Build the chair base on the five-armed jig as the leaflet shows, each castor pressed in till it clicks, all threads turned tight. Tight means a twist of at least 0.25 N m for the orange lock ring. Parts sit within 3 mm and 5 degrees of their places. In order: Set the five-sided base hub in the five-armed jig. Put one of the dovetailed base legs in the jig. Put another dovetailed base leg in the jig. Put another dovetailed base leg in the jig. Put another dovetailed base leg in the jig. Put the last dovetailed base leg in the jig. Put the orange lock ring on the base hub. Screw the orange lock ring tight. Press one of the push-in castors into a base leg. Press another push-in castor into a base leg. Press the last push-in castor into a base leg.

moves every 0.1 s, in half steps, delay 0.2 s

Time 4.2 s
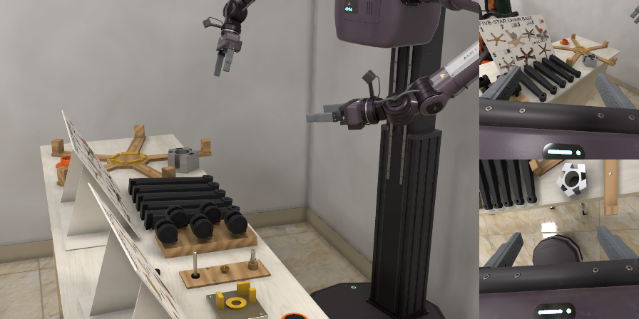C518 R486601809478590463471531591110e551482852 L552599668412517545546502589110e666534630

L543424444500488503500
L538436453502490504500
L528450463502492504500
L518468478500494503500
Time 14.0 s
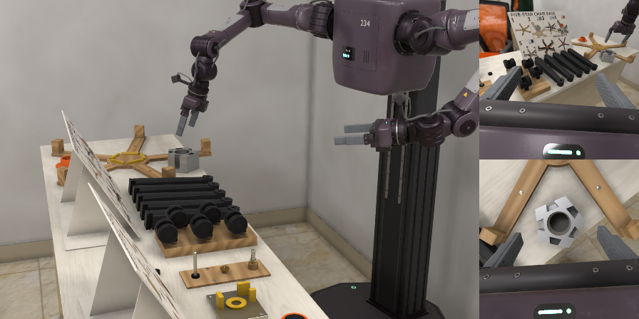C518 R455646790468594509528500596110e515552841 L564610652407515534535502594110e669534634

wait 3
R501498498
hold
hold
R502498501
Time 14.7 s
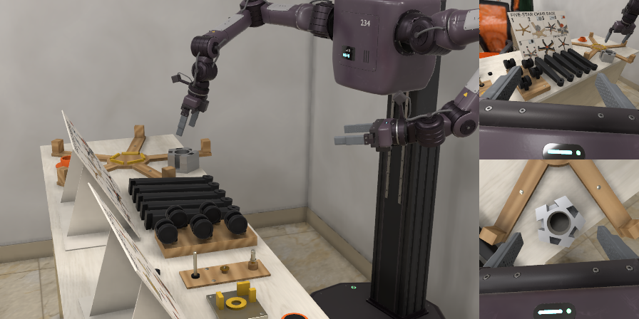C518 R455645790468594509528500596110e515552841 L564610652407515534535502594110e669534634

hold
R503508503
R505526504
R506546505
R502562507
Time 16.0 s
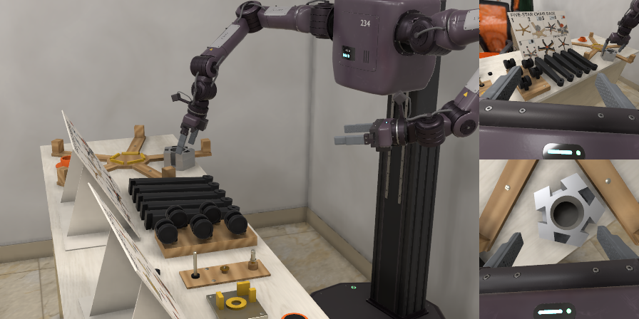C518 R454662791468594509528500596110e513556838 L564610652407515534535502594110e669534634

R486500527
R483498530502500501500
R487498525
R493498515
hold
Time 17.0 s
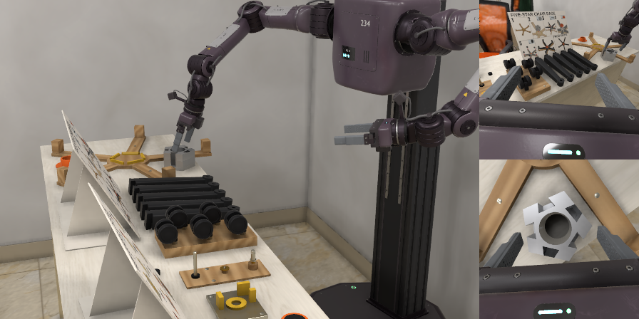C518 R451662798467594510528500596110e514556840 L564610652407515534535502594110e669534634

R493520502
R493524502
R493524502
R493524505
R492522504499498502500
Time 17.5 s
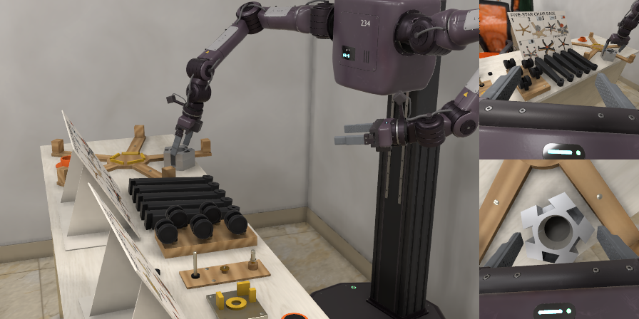C518 R449666798467594510528500596110e513557838 L564610652407515534535502594110e669534634

R493522502
R494520501
R497512503
hold
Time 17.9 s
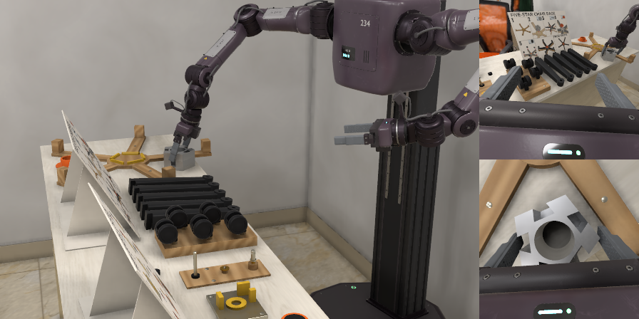C518 R447671799467594509527500596110e511559835 L564610652407515534535502594110e669534634

hold
R503498500500500500483
hold
hold
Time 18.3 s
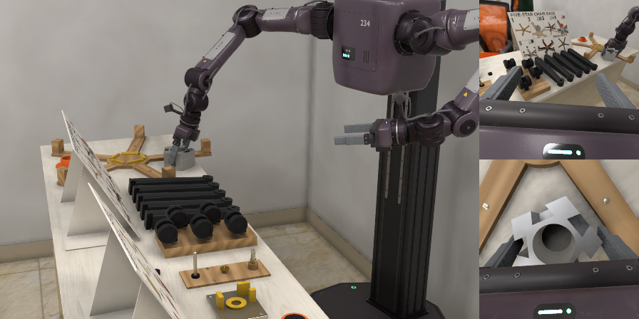C518 R447673799467594509527500596110e510559834 L564610652407515534535502594110e669534634

hold
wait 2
R502480501
R502460501499504502500
R504438498493514502500
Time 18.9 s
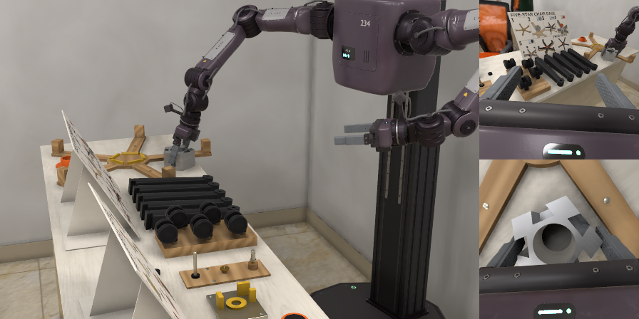C518 R447673799467594509527500596105e510559834 L564610652407515534535502594110e669534634

R513430497487526503500
R518450494481542505500
R521476494473554504500
R522488495473558501500
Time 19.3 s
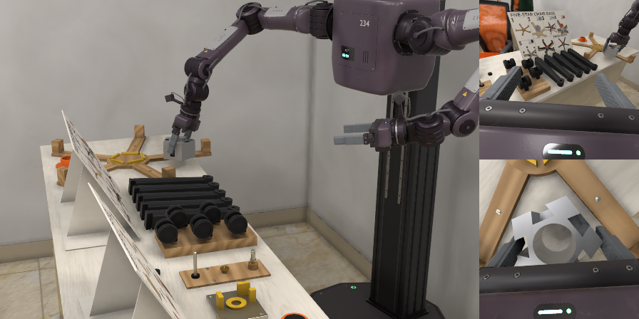C518 R448662799467594508537505593105e514557840 L564610652407515534535502594110e669534634

R521488494475556503500
R518490494480544502500
R515490497486530501500
R510492498492516501500
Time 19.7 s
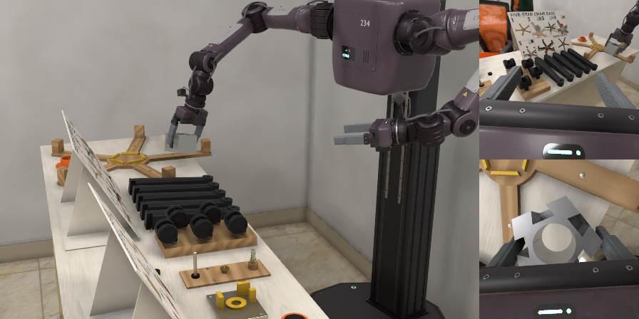C518 R452659797468595504572522566105e518557844 L564610652407515534535502594110e669534634

R503494500
hold
hold
hold
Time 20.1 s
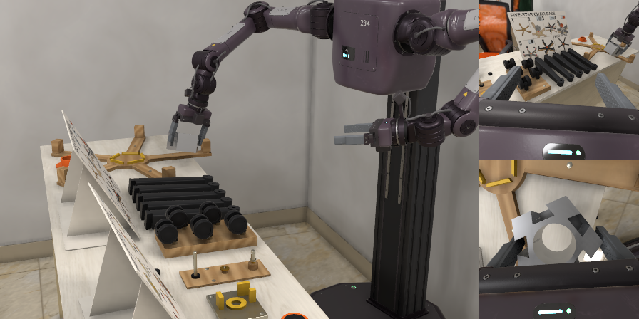C518 R454659797468595502581526553105e520557845 L564610652407515534535502594110e669534634

B504494503
B512485509
B521474515
B528465520
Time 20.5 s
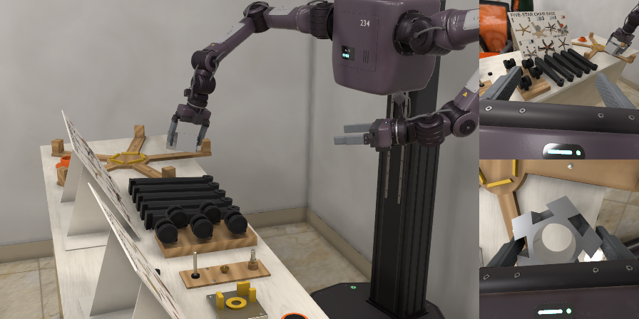C518 R452658797467594502580527554105e515557845 L564610652407514533534502594110e667534636

B534459524
B537455526
B538453527
B537455527
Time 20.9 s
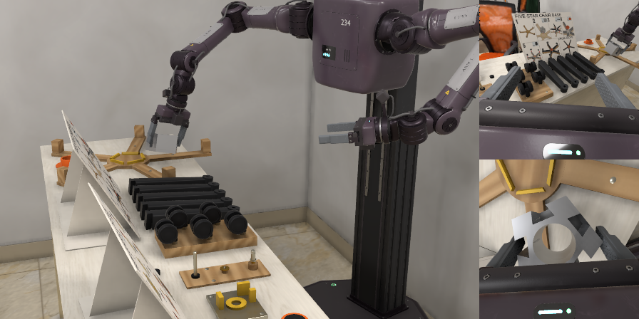C518 R429659793468595500576526559105e487557845 L549610656405515527528502596110e654534646

B534459524
B528465520
B522474516
B514483511
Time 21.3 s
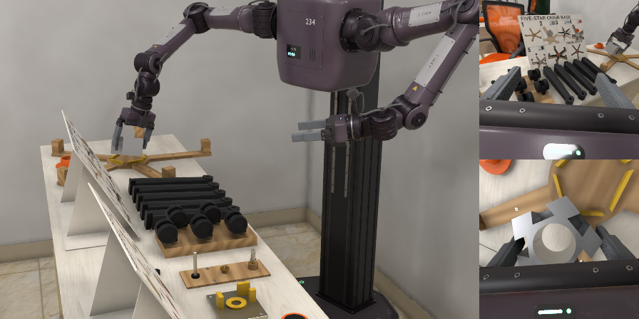C518 R405659786468595497572526564105e464557843 L535610658403515520521502598110e642534655

hold
hold
hold
hold
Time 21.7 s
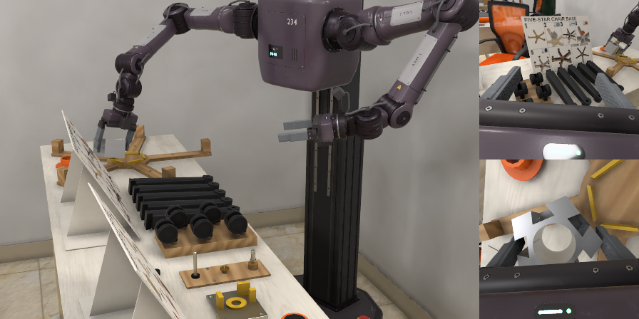C518 R393659782468595496570526567105e451557842 L528610659403515517518502598110e635534660

hold
hold
hold
hold
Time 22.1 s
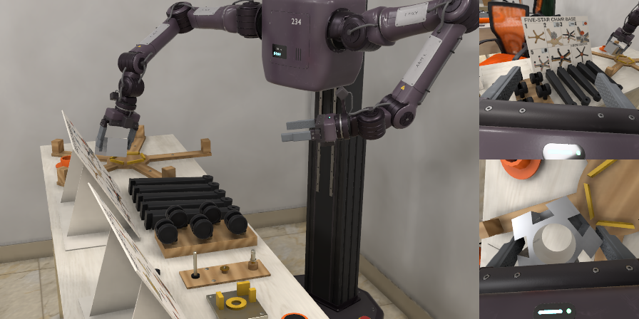C518 R395659783468595496570526567105e451557841 L529610659403515517518502598110e635534659

hold
hold
R507494511501512496500
R511494524500528490500
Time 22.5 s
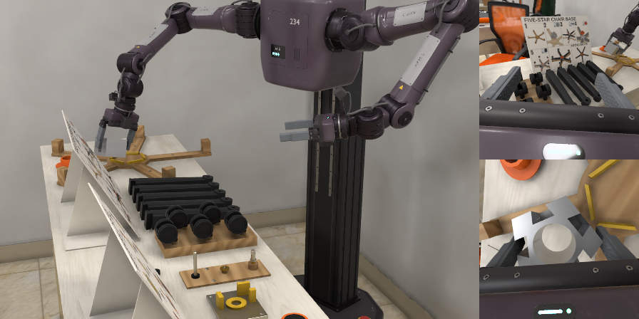C518 R394659783468595496570526567105e451557842 L529610659403515517518502598110e635534660

R515492535501540486500
R519490544503550484500
R521490548507556485500
R521490548510556485500
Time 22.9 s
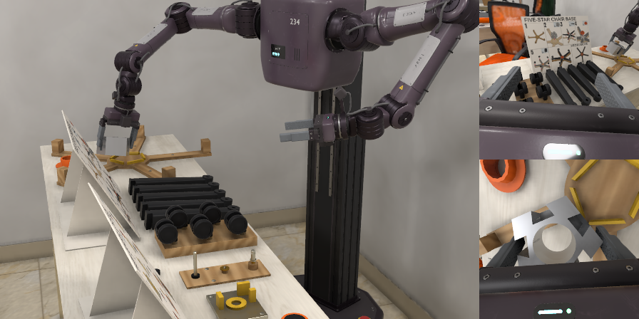C518 R397658789477597504586519548105e450557841 L529610659403515517518502598110e635534660

R521490548511556486500
R523490547516556487500
R523490547520556488500
R522494546520552491500
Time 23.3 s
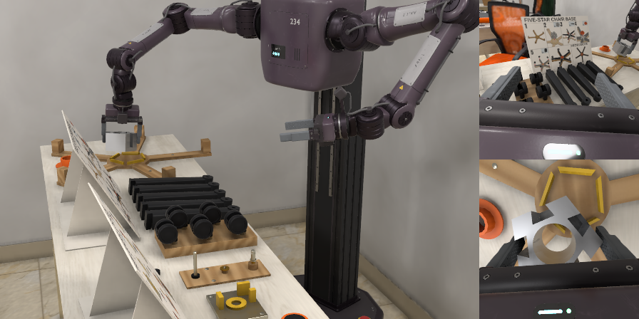C518 R400657798491598517599507513105e449557838 L529610659403515517518502598110e635534660

R518514535516540493500e479506462
R514532524512526494500
R508532512507512498500
R505522504503504500500
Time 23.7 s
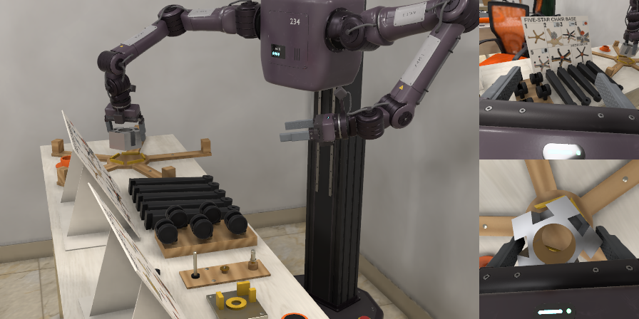C518 R404659807508595530597500475105e445558831 L529610659403515517518502598110e635534659

R503508500
hold
R503494500
hold
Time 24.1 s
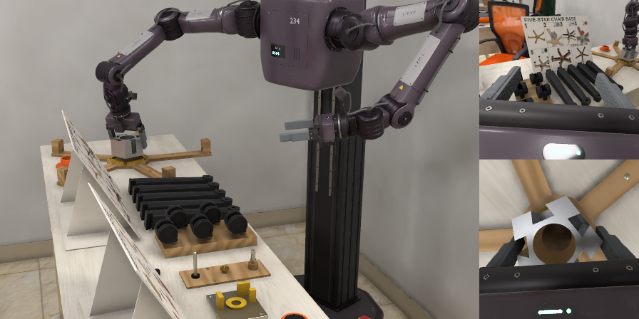C518 R405665809511594533595500469105e443561828 L528610659403515517518502598110e635534659

hold
R501496498502500501500
R500500500
R500504500
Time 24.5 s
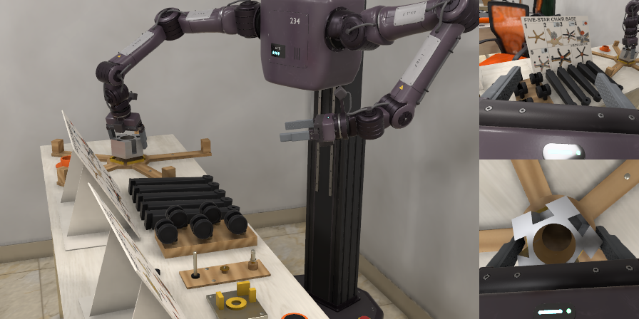C518 R405665809511594533595500469105e443561827 L529610659403515517518502598110e635534659

R501504498
R504504498
R503504500
R503504500
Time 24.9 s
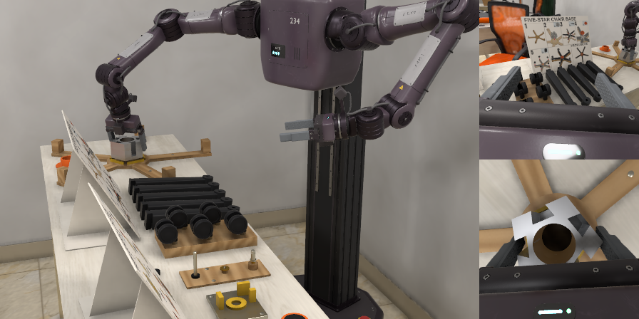C518 R405667809511594534595500469105e443561826 L529610659403515517518502598110e635534659

R503504500
R503506500
R503504500
R503500500
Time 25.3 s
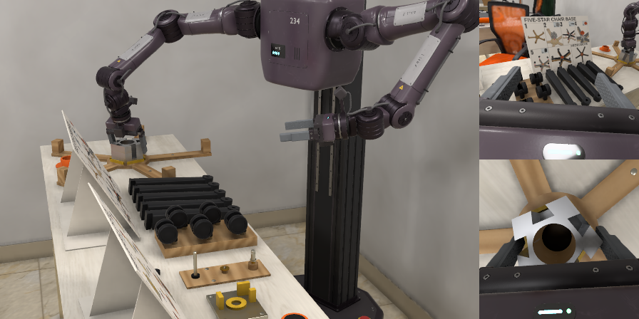C518 R405669809511594534595500469105e443562826 L529610659403515517518502598110e635534659

hold
hold
R500496500
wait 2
R503496500
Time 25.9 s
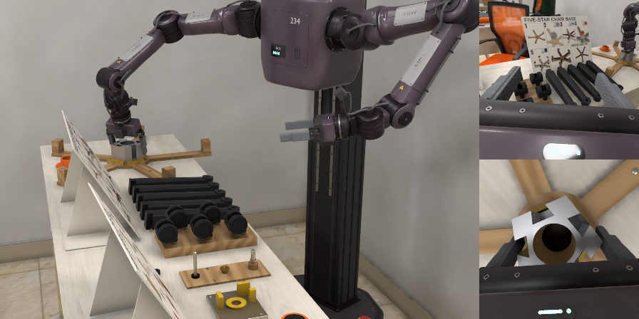C518 R405670809511594533595500469105e442563825 L529610659403515517518502598110e635534659

R503494500
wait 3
R502494501500500500510
R502498501
hold
hold
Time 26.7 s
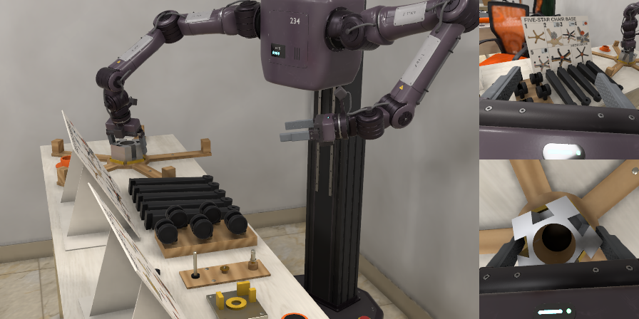C518 R405670809511594533595500469105e442563825 L529610659403515517518502598110e635534659

hold
R503488500
R503470500
R503450500499498502500
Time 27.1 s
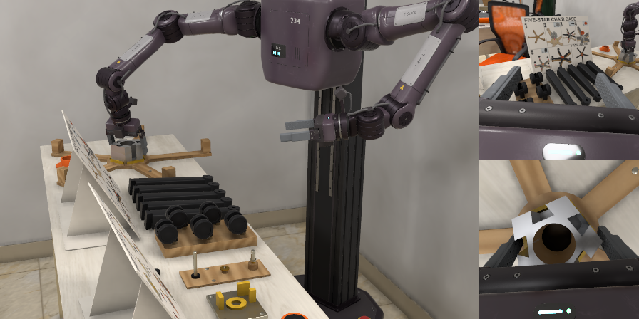C518 R405670809511594534595500469110e442563825 L529610659403515517518502598110e635534659

R504434495
R507436475492488504500
R511452445484476507500
R517472416477464512500
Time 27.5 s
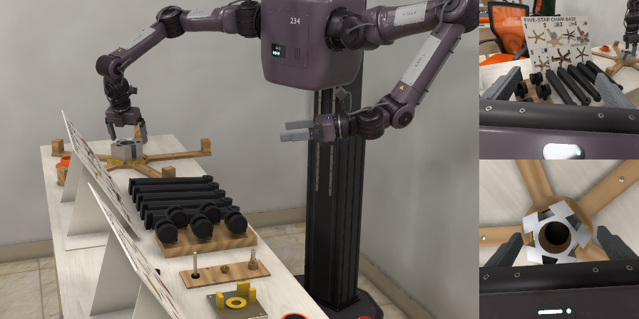C518 R405658807509594532596501471110e444559830 L529610659403515517518502598110e635534659

R519488391470454517500
R523496380471448520500
R527498378475446521460e497494497
R530498378480446518460
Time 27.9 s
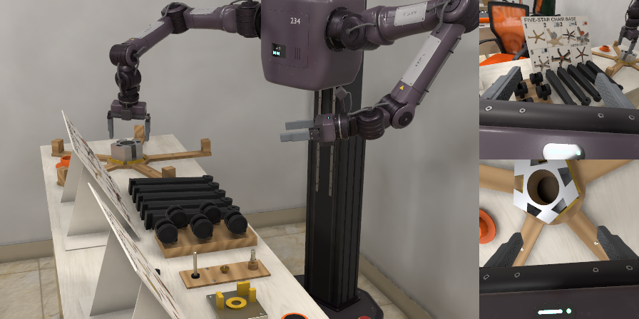C518 R409653784488599511599511506110e448557837 L529610659403515517518502598110e635534659

R536496380487448516460
R541498384493450512500
R544496386497450510460
R548496387501450508467
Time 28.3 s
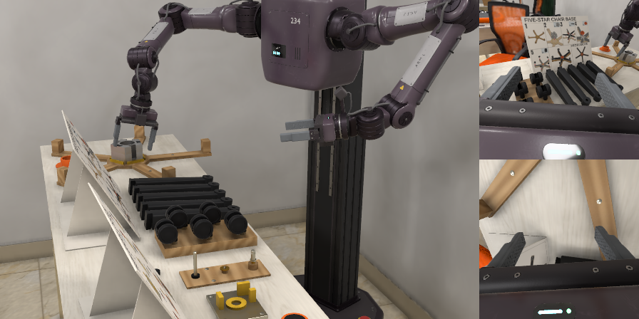C518 R416652760476597495589524538096e445557832 L529610659403515517518502598110e635534659

R548498390503452505500e472502405
R550498391506452502500e475498397
R552496392507452504500e482500395
R556496393509452505500e490500389
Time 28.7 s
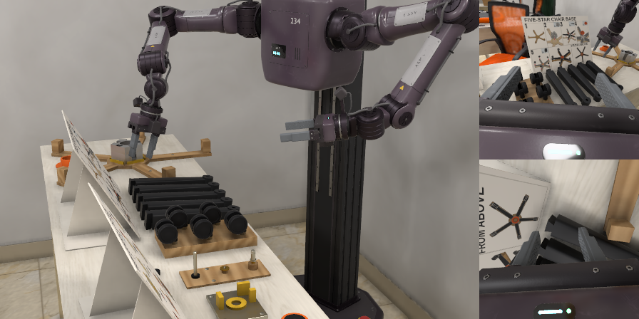C518 R426652735475596487567527569056e439558815 L529610659403515517518502598110e635534659

R555496395509452505500
R555496395509452508500
R556496396511452512500
R559498399513450513500
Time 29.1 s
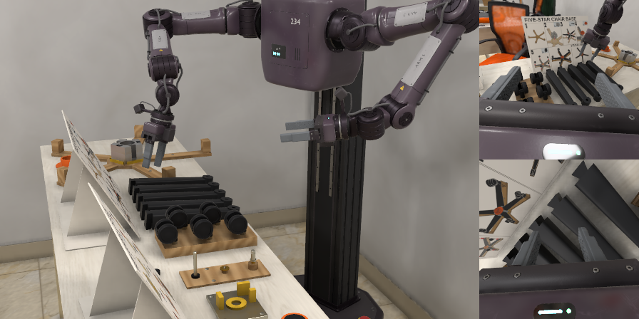C518 R437652710477596485536523591056e437558791 L529610659403515517518502598110e635534659

R558496400516450515500e548488374
R557496405517452517500
R556496409517454517500
R543510424514460514500
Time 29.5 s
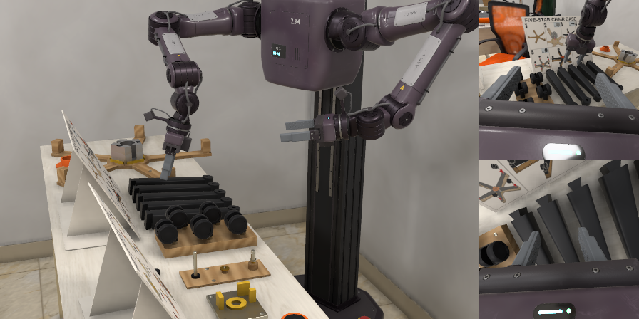C518 R450651687472595487497513599056e444557763 L529610659403515517518502598110e635534659

R523528444512470510500
R504538467508484506500
R493534487500494503500
R491522498
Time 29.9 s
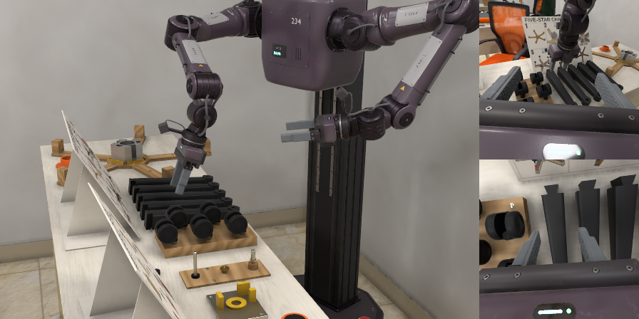C518 R458656671467594490470500595056e459558743 L529610658403514517518502598110e635534659

hold
hold
hold
hold
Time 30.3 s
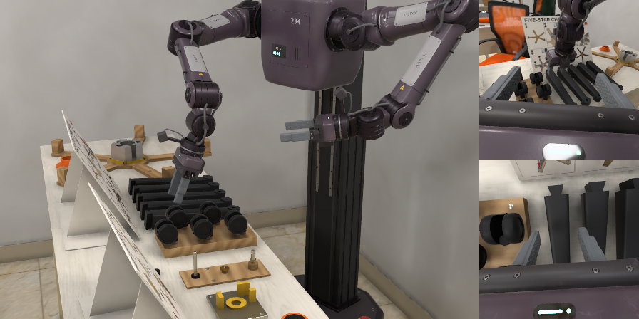C518 R457660670466593489468500595056e462561741 L529610659403515517518502598110e635534659

hold
hold
R498498506
hold
hold
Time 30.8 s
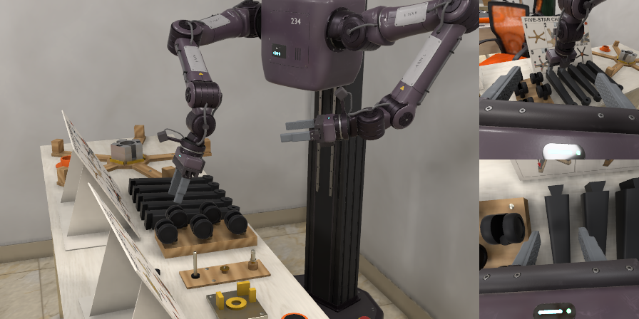C518 R456660670466593489469500595056e461561741 L529610659403515517518502598110e635534659

R500502503
R497514500
R491526498
R487538494
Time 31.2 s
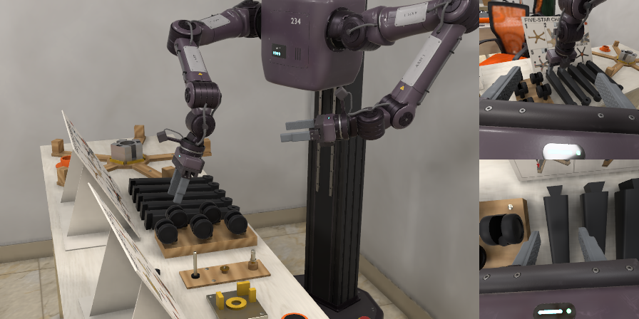C518 R456661670466593489469500595056e461561741 L529610659403515517518502598110e635534659

R484544495
R484544497500500500500
R486540499
R487536500
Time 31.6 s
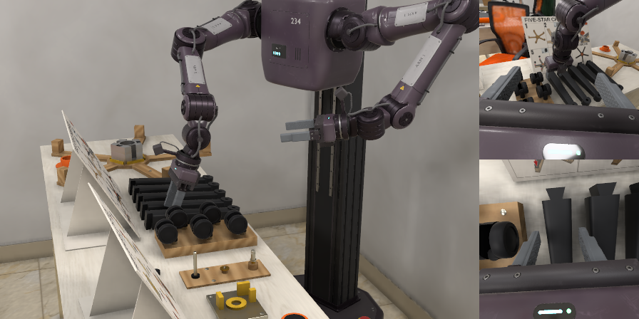C518 R453670668466594489469500595056e464567740 L529610659403515517518502598110e635534659

R490528500
R494514501
hold
hold
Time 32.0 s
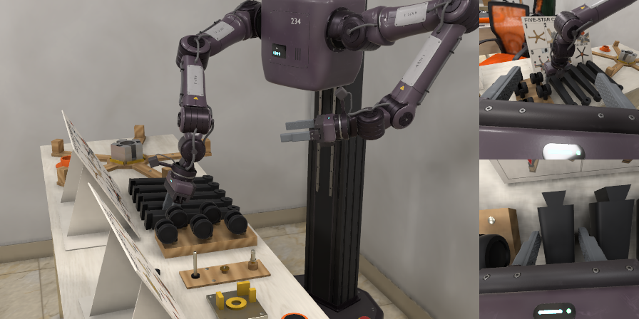C518 R450677668466594489469500595056e468573739 L529610659403515517518502598110e635534659

R500498503500500500473
hold
hold
hold
hold
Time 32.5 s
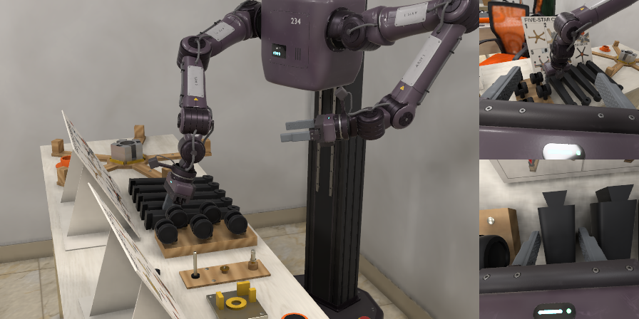C518 R450677668466594489469500595056e468573738 L529610659403515517518502598110e635534659

hold
hold
hold
hold
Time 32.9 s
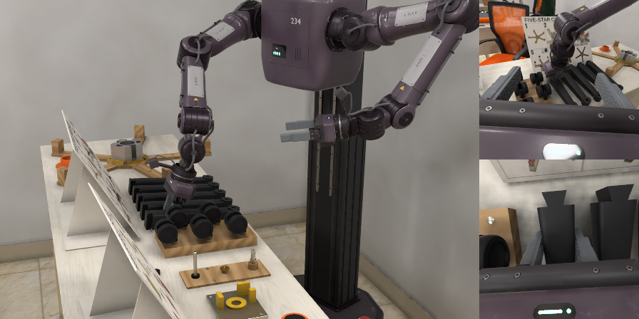C518 R450677668466594489469499595041e468573738 L529610659403515517518502598110e635534659

hold
R499478504
R499456504
R498438506498502499500
R496428515497504497500
R485430534493508496500e450450536
R474440554488514496500
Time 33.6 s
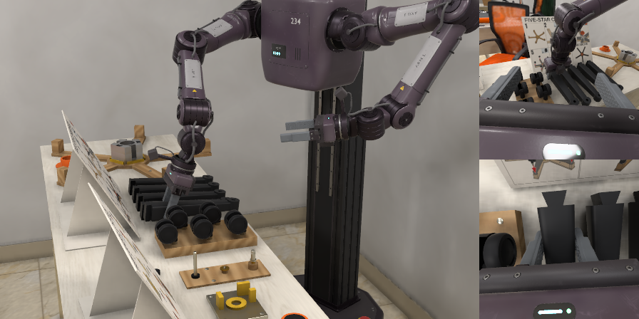C518 R450670668466593489469500595041e464568740 L529610659403515517518502598110e635534659

R461452576485518493500
R451460595482522490500
R448462602480526489500
R451464602480528489500
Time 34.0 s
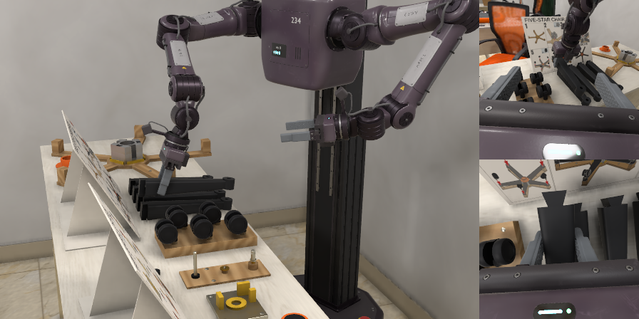C518 R445656679467593484479509597041e450558754 L529610659403514517518502598110e635534659

R451470605484532487500e465482622
R451476605487534487500
R451482607491536485500
R450484609493540484500
